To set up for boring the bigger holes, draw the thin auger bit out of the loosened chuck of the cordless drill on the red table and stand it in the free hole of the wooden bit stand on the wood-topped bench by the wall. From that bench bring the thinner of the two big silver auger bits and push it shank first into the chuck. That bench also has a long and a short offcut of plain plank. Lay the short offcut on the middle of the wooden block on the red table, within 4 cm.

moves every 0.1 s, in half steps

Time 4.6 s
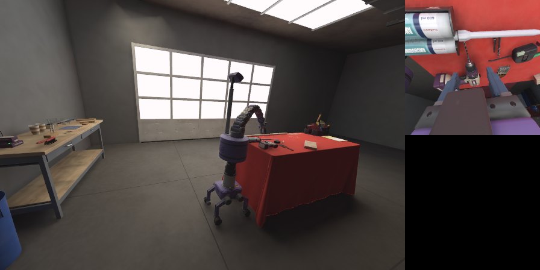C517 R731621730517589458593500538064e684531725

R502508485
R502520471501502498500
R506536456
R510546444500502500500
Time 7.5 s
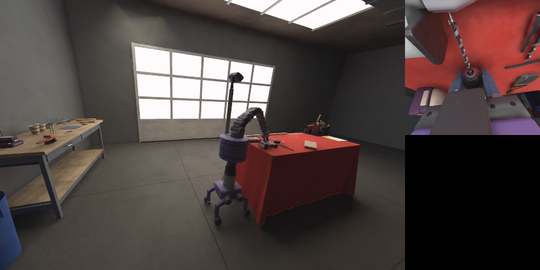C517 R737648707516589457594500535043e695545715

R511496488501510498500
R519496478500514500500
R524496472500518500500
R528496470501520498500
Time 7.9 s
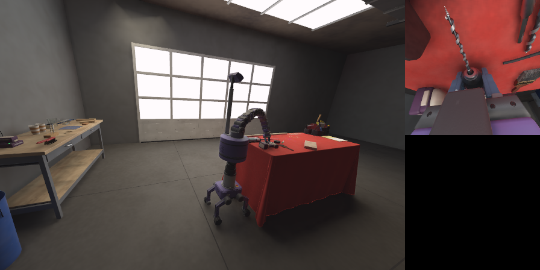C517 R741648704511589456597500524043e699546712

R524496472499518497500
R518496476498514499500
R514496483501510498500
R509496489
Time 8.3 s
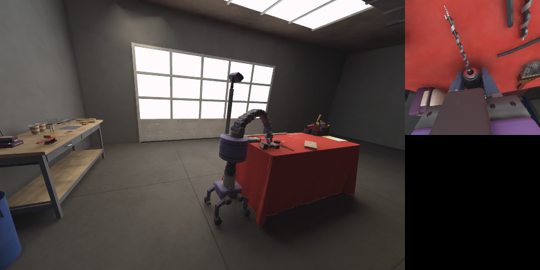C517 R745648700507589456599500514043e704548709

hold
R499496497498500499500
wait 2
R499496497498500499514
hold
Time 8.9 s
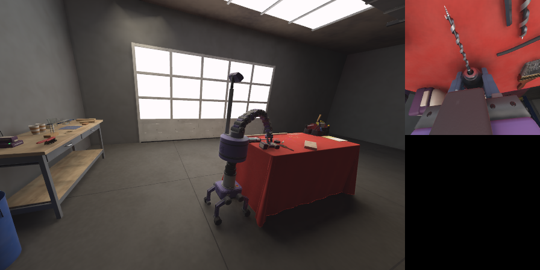C517 R745648699507589455599499514047e704548709

hold
hold
hold
hold
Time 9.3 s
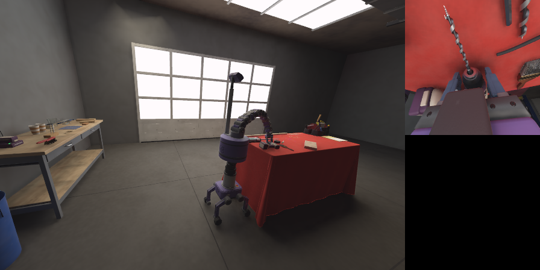C517 R745648699507589455599499514057e704549709

R496486511
R494474527502500501464
R490462547
R489458565500500500500
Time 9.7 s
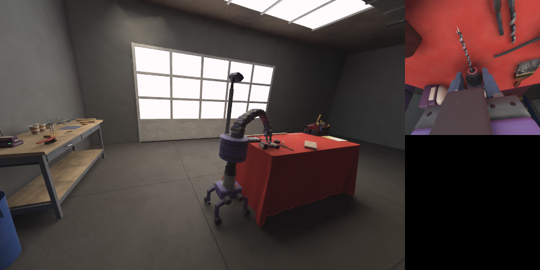C517 R744642707507589455599500514041e702546712

R489466578498498499500
R487480577
R490488563498498499500
R492492544
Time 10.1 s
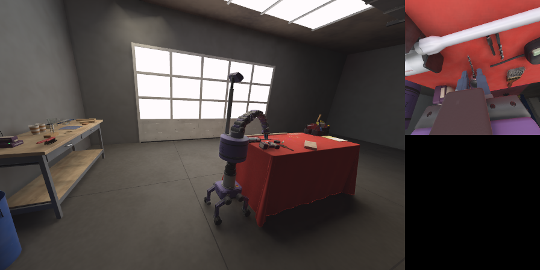C517 R741638723508588454599499515021e698549722

R495494518
R497498501
hold
hold
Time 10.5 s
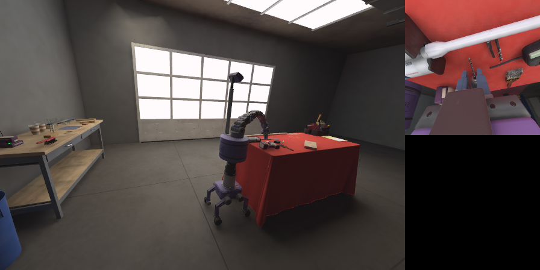C517 R741638725508588454599499515021e697549724

R500512491499498502500
R500524484
R499530481500498500500
R500528479500498500500
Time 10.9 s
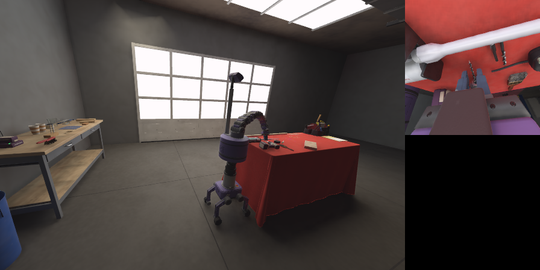C517 R741644722508588453599500517021e698552723

R501526482500498500500
R503522486
R501510489
hold
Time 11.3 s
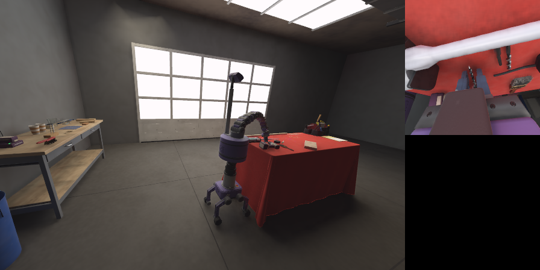C517 R742648719508588453599500517021e700555722

R499496497
hold
R498496499500500500479
hold
hold
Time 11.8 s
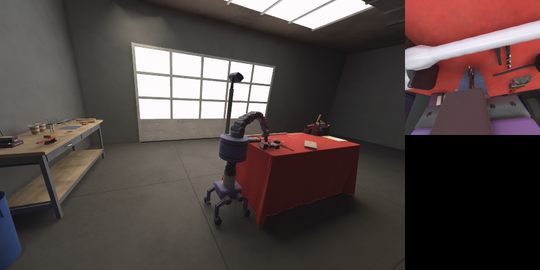C517 R742648720508588453599500517009e700555722

R499498497
hold
hold
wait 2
R498498508
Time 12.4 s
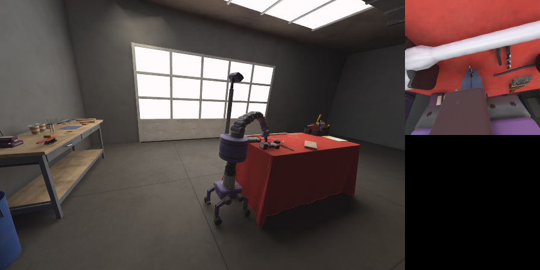C517 R742648720508588453599500517005e700555722

R497498519
R495498525
R496498523
R496498520
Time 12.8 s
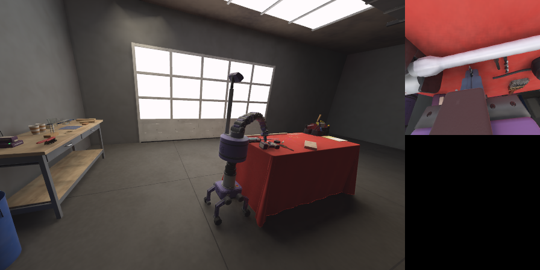C517 R741648725508588453599500517005e699558725

R495498518
R496498511
hold
hold
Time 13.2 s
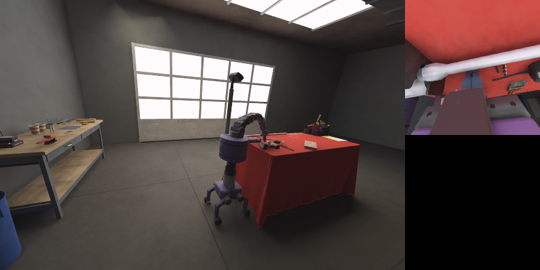C517 R741649728508588453599500517005e698559727

hold
R498480499
R499460502
R498438499
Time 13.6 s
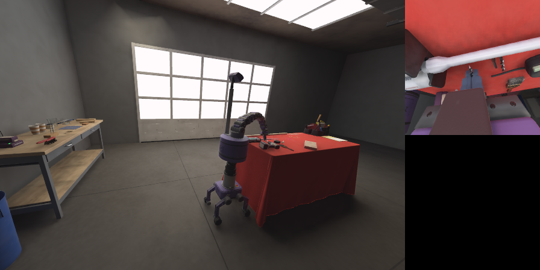C517 R740643728508588453599500517005e698556726

R499422493501502498500
R504416472508516493500
R506422448514532487500
R508430429518540485500
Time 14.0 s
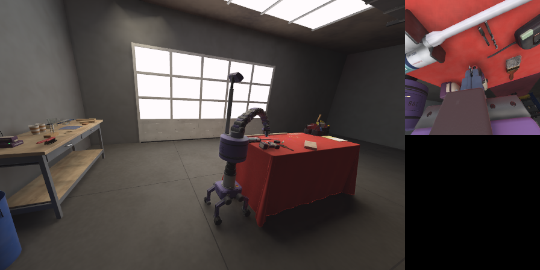C517 R741627721507591459600492501005e696539720

R509436422518540485500
R510438421520542484500
R509442418520544484500
R511448415519546486500
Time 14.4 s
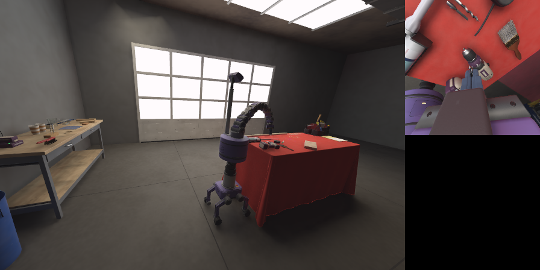C517 R744614703508596472593483467005e696521701

R511456415521548487500
R512462413523552488500
R510466407524554490500
R512468408525554491500
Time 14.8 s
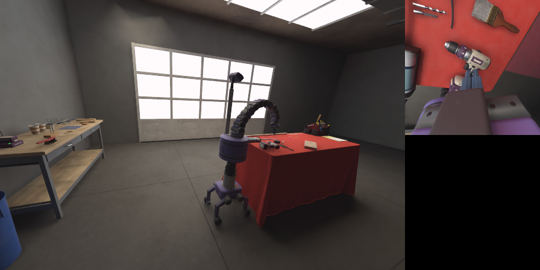C517 R747606684508599486571485431005e697510678

R509472409523554495500
R509476414523552496500e505486393
R511478422520548497500
R507484438515536497500
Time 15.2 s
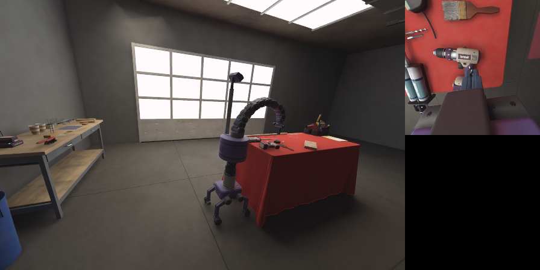C517 R749602666508600500540497408005e697506655

R503490458510524499500
R502494480504512500500
hold
hold
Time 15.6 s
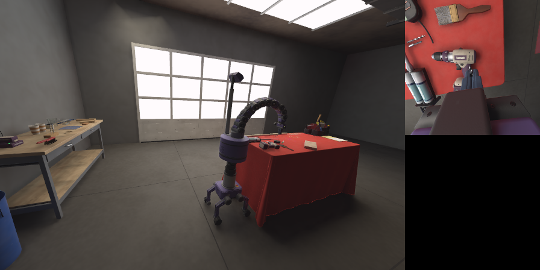C517 R750601662508600503532500405005e697506648

hold
hold
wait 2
R496498503
hold
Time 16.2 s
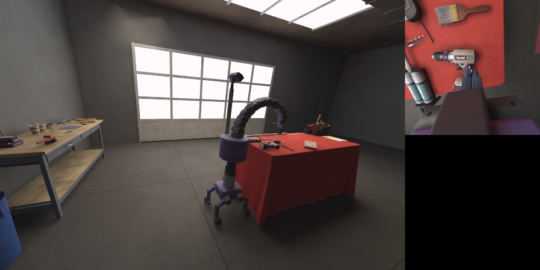C517 R749602662508600503532500405005e697506649

hold
hold
E505500
E521499
E545498
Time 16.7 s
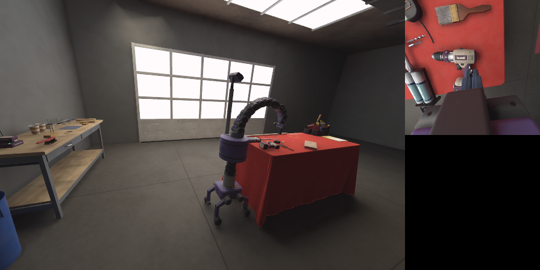C517 R749602662508600503532500405005e697506649

E572498
E599497
E623496
E644495
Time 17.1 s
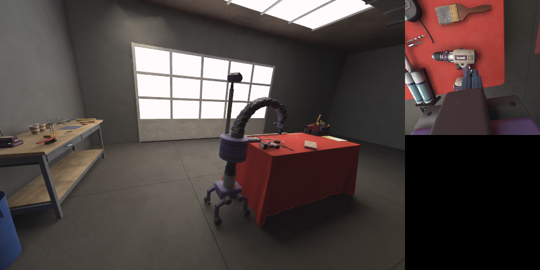C517 R749602662508600503532500405005e697506649

E659494
E668494
E671494
E669495
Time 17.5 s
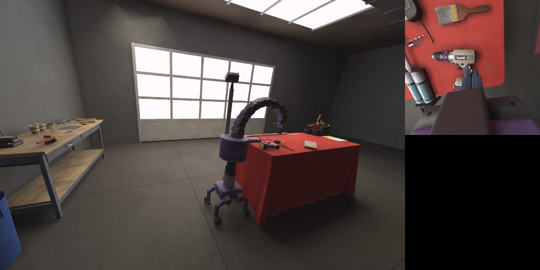C517 R749602662508600503532500405005e697506649

E660495
E646495
E627496
E603496
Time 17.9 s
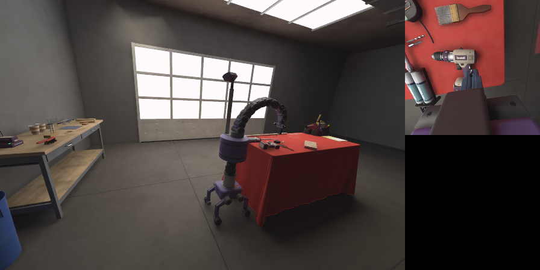C517 R749602662508600503532500405005e697506649

E576497
E546498
hold
hold
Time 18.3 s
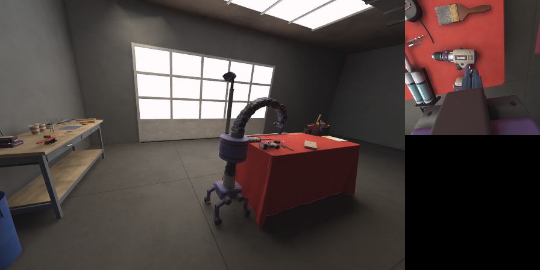C517 R749602662508600503532500405005e697506649

hold
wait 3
E499500
E492501
E476501
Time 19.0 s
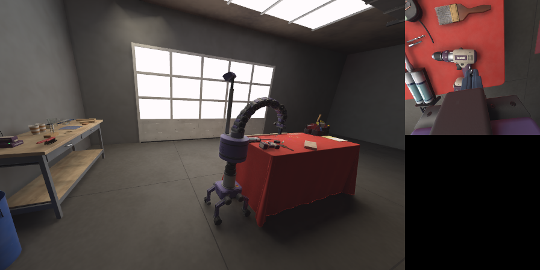C517 R749602662508600503532500405005e697506649

E453502
E427503
E402504
E380505
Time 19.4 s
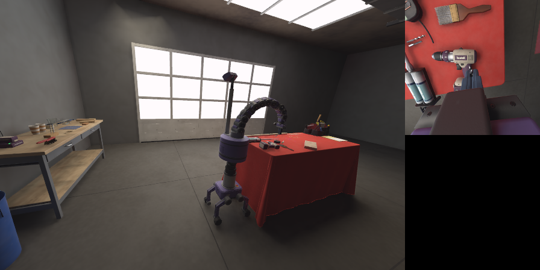C517 R749602662508600503532500405005e697506649

E361506
E344507
E332508
E325508
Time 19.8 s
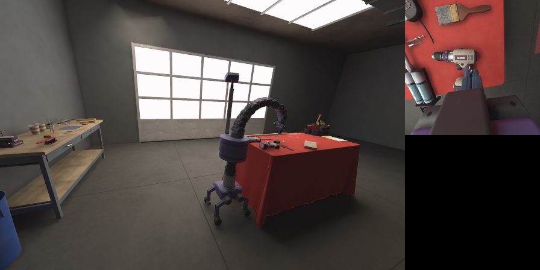C517 R749602662508600503532500405005e697506649

E323508
E325507
E331507
E342507
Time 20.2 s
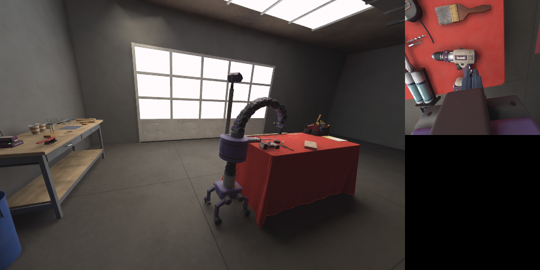C517 R749602662508600503532500405005e697506649

E358506
E377505
E399504
E424503
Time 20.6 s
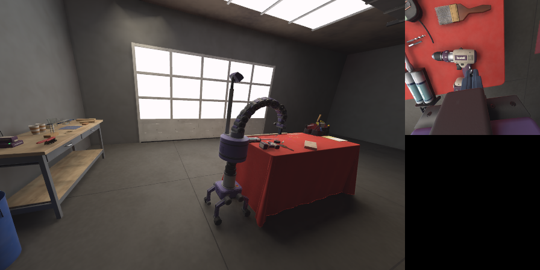C517 R749602662508600503532500405005e697506649

E451502
hold
hold
hold
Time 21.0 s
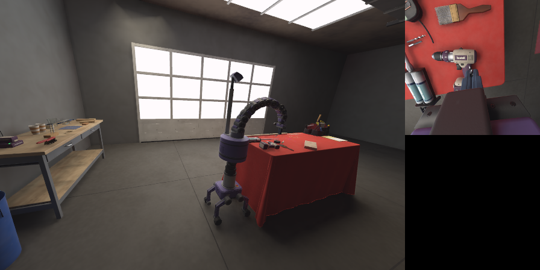C517 R749602662508600503532500405005e697506649

hold
hold
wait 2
B499501501
B495504505
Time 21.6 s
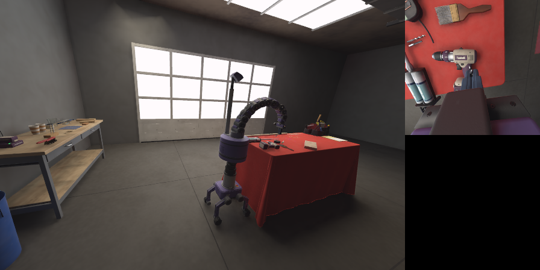C517 R749602663508600503533500405005e696506649

B490508511
R494494503500500498500 B484512517
B479517522
B474521528
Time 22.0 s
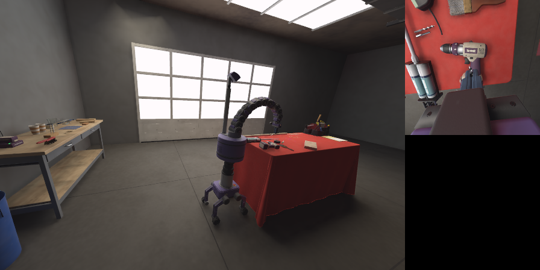C517 R738601674508600504538500407005e688505656

B469524533
B464526538
B459529542
B456532545
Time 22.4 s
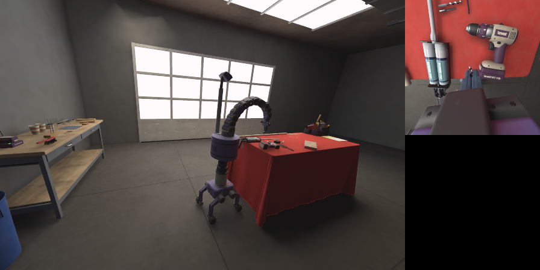C517 R713601696508600504549500413005e667505671

B453535549
B449537553
B446538555
B445540557
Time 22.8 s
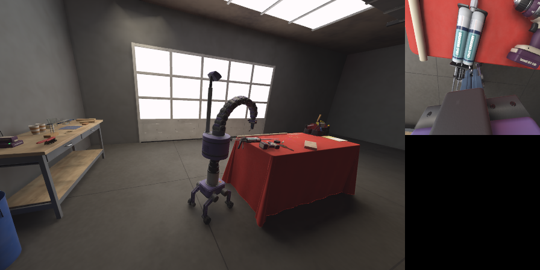C517 R676601721507600506562500422005e635505688

B444540559
B442541560
B441541560
B442542560
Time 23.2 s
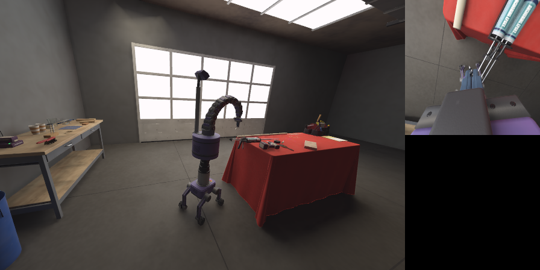C517 R629601741506600507576500435005e596505701

B443541559
B444540558
B446539556
B448538553
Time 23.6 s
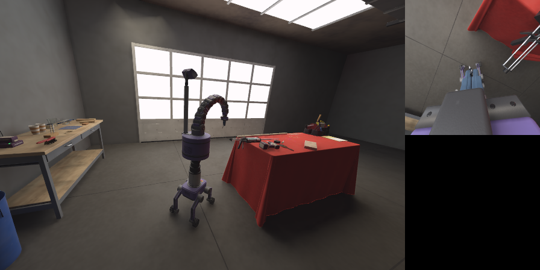C517 R582601752505600508586500449005e556505707

B451535550
B455533547
B458530544
B462528540
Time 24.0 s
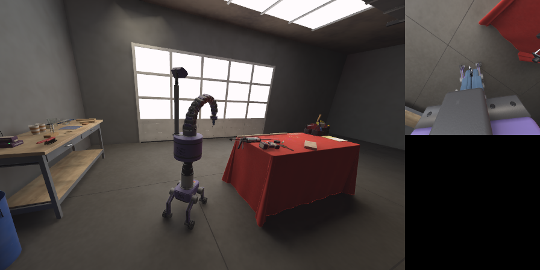C517 R543601755504600508592500462005e523505706

B467525535
B472522530
B476518525
B482514519
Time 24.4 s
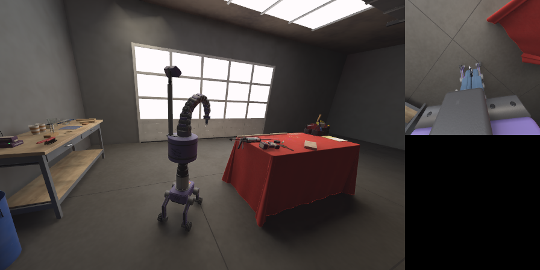C517 R519601753503600508595500470005e501506703

B487510514
B492506508
B498502503
B503502504
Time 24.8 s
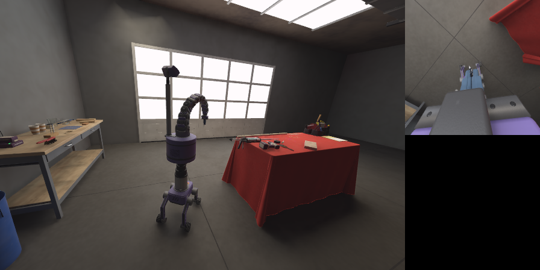C517 R514601753503600509596500472005e495506701

B508504510
B513508516
B517511522
B521515528
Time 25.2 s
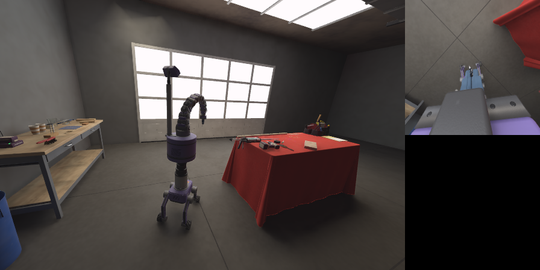C517 R505602763502600509597500478005e490505709

B525517535
B529520540
B533523546
B537525550
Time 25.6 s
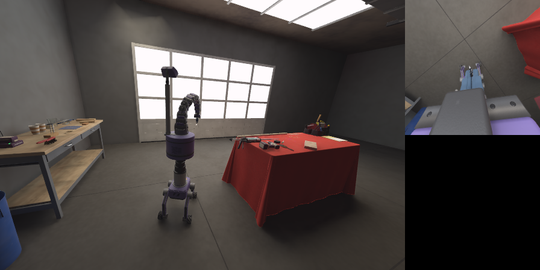C517 R480601785501600509600500490005e473505728

B540527555
B543530560
B546533565
B549535568
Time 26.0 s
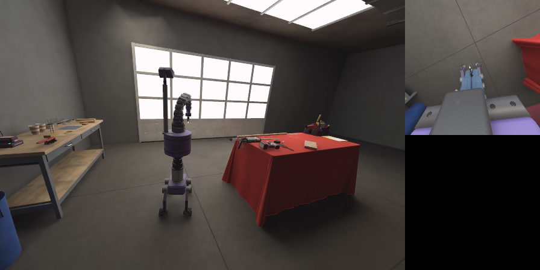C517 R440601811499600509600500509005e445505753

B551537571
B553539574
B555540577
B556541579
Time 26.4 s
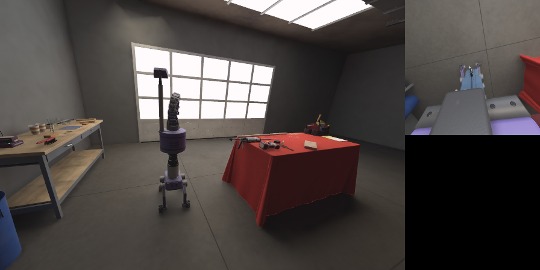C517 R385602831497600508595500532005e403505775

B557542580
B558543582
B559544583
B559544583
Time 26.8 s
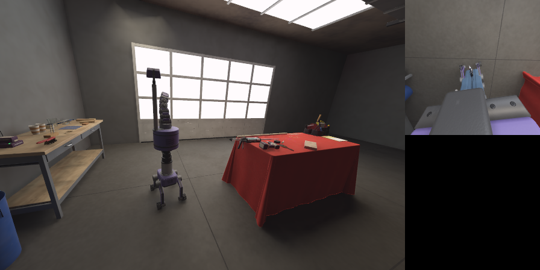C517 R322601838495600507584500555005e354505789

B559544583
B558543582
B557542581
B556542580
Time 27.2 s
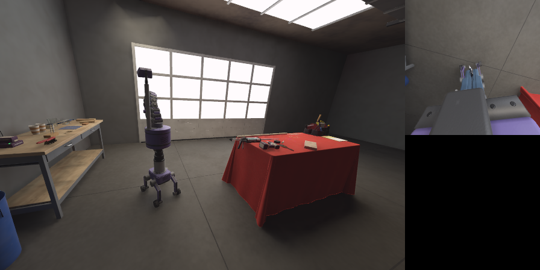C517 R258602829493600506567500574005e302505790

B555540577
B553539574
B551538572
B549536569
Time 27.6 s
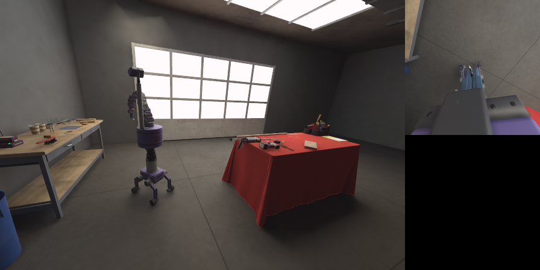C517 R205602808492600504549500587005e256505779

B546533565
B544531561
B540528556
B537526552
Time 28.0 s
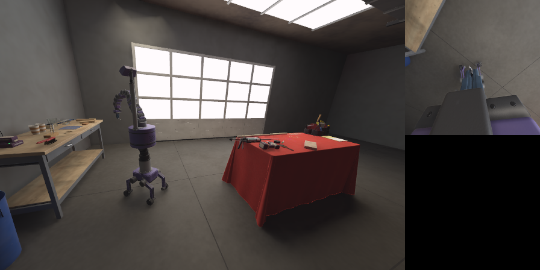C517 R166602782492600503532500595005e221505763

B533523546
B530520540
B526517535
R503498501 B521514529
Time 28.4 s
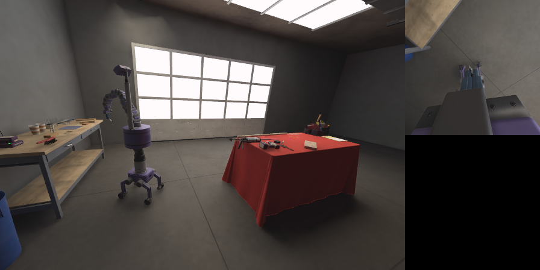C517 R144602761491600502521500598005e199505748

B517511524
B513508518
B508506511
B504503505
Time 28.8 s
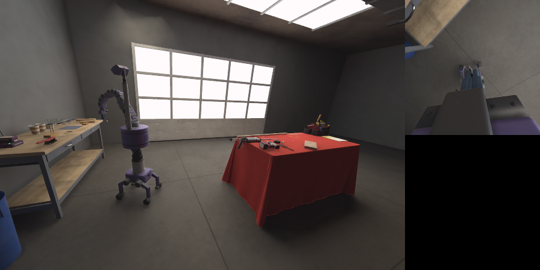C517 R136602752491600501516500599005e190505740

hold
hold
hold
hold
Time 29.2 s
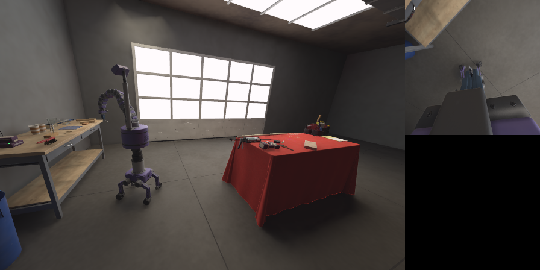C517 R136601753491600501516500599005e189505740

hold
B501499501
B506497504
B514494509
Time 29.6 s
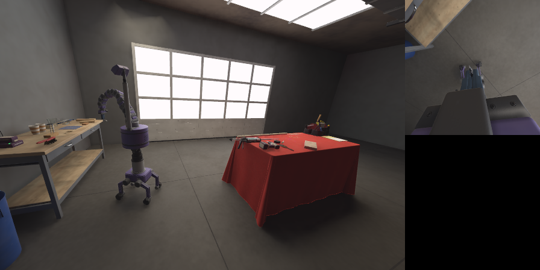C517 R134601752491600501515500599005e188505740

B522490515
B530486521
B537483525
B544480529
